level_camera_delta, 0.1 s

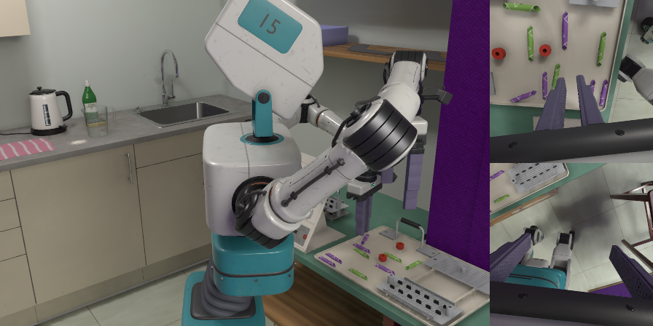R 312 415 968, 0 100 0, 6 0 -100, 128. L 337 701 1342, 1 100 1, -67 1 -75, 18. Base. Camera 821, -1 34 94, 100 2 0

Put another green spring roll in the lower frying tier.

R500500500 L484514455499515500500 B500500500
